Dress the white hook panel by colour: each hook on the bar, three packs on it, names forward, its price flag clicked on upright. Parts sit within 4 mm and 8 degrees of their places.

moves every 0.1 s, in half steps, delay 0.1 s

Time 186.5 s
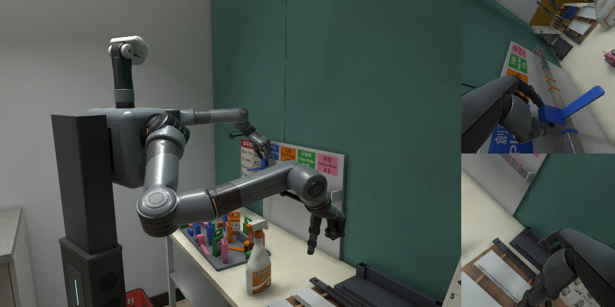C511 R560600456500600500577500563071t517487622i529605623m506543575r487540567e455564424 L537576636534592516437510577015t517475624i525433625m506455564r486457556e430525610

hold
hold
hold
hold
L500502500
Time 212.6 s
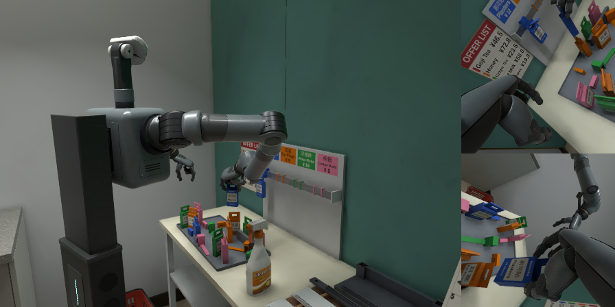C511 R497605608521582553413491549031t516513624i526575625m506545563r486543556e528525498 L435606661499598519400501493028t517484624i526424625m506456575r487460566e329557616

R518490528503570499500
R520490529501568498500
R523490531501562498500
R532492531501546498500
R537496532501530498500
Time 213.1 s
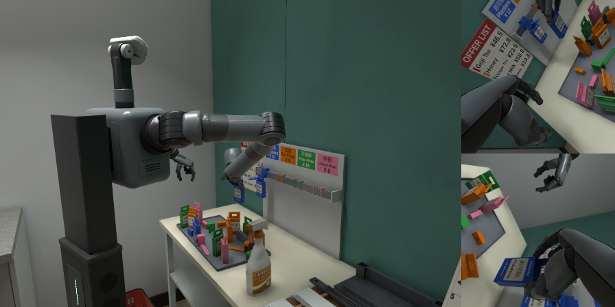C511 R505603615546582533454490588031t516513624i526575625m506545563r486543556e527527505 L434607661499598519400501493028t517484624i526424625m506456575r487460566e329557616

R535498526500514500500
R529498518500504500500
R517498510
hold
hold
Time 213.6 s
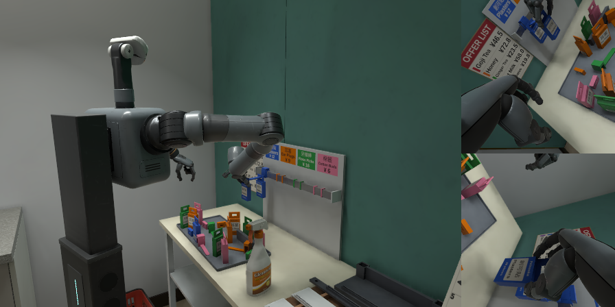C511 R511603619548582530460490591031t516513624i526575625m506545563r486543556e526527508 L435607661499598519400501493028t517484624i526424625m506456575r487460566e329557616

hold
R502500501
R505500503498502499500
R507502507
R510500511499502497500
R518500516
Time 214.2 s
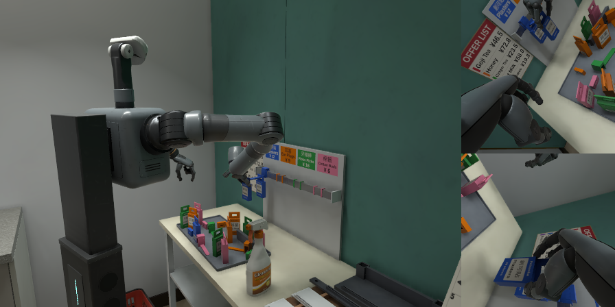C511 R513603620550582529461492592031t516513624i526575625m506545563r486543556e526527509 L435607661499598519400501493028t517484624i526424625m506456575r487460566e329557616

R528498519500502500500
R535498519
R537498520
R534500521
R531500519
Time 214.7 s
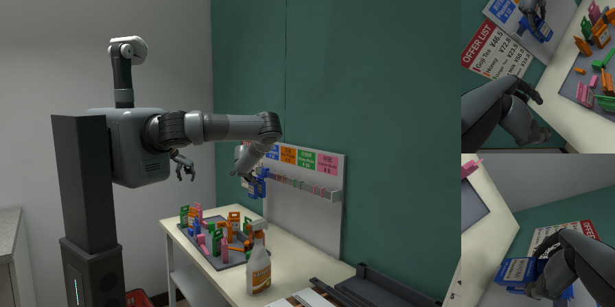C511 R521603626550582528462492592031t516513624i526575625m506545563r486543556e525527512 L435607661499598519400501493028t517484624i526424625m506456575r487460566e329557616

R523502512
R510502506
R502502501
hold
Rt503511499
hold
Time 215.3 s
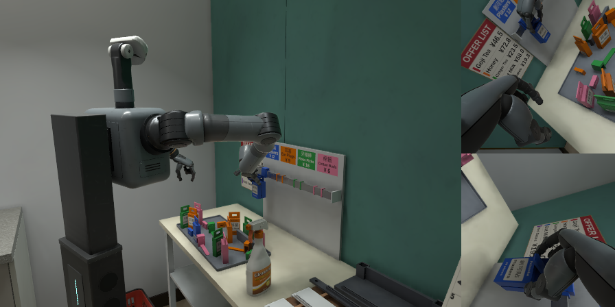C511 R525603628550582528462492592031t516513624i526575625m506545563r486543556e525527513 L435607661499598519400501493028t517484624i526424625m506456575r487460566e329557616

Rt502508499i499492499
Rt500503500i500497500
Rt499500500i500501500
Rt499499500i500501500
Rt500498500i500502500
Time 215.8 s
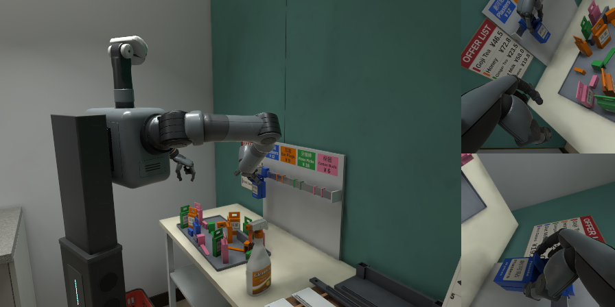C511 R525603628550582528462492592033t517511624i526577625m506545563r486543556e525527513 L435607661499598519400501493028t517484624i526424625m506456575r487460566e329557616

Rt500498500i500502500
Rt500495500i501507500m500499502r500499502
Rt500495500i501508500m500499506r500498505
R491496495t500497500m500498507r500497506e501490503
R480492487m500499507r500498507
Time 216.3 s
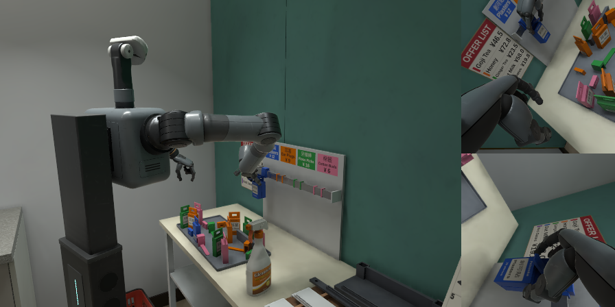C511 R524603628550582528462492592042t516506624i527585625m506544567r487542560e525526513 L435607661499598519400501493028t517484624i526424625m506456575r487460566e329556616

R462486477m500500506r500499505
R449484469500498500500t501503500i500497500r500500504
R445488464501488498500t501509500i500495500
R447500463501476498500t500510500i499495500m500500501
R455516466503458499500t500503500i500495500
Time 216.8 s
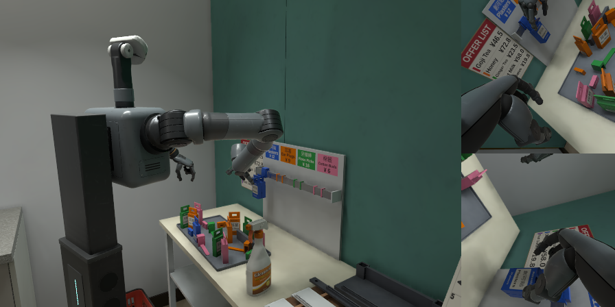C511 R512600620549581532456491589035t517511624i527582625m506544574r487540567e527525507 L434607661499598519400501493028t517484624i526424625m506456575r487460566e329556616

R462530467504444498500t500501500i500495500
R465542465504434498500t500501500
R466546463505430499500t500502500
R464548459504432500500t500501500i500497500
R458550458504436500500t500505499i499493499m500500498r500500498
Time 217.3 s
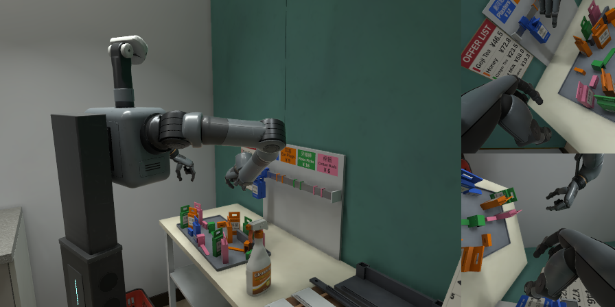C511 R501609612525579556416490553029t517515624i526577625m506544575r487540567e527535497 L435607661499598519400501493028t517484624i526424625m506456575r487460566e329556616

R450548455503442502500t500501500i500499500m500501500r500501500
R443550451503446502500i500503500m500500501r500500501
R436550447503450502500r500500501
R429550443503456502500
R425548438503462502500
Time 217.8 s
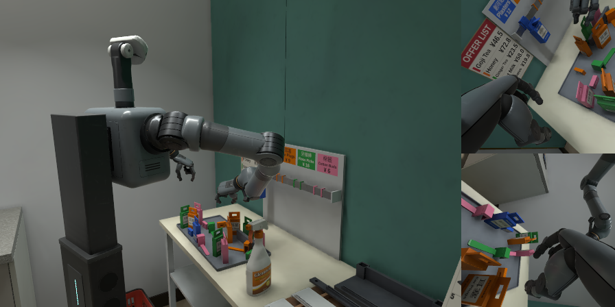C511 R485622599493576564401487504028t517516624i526576625m506544575r487540567e525544496 L435607661499598519400501493028t517484624i526424625m506456575r487460566e329556616

R420550435502464501500
R416550434502468501500
R419552437501474503500
R443556456499484502500
R470556477500492500500
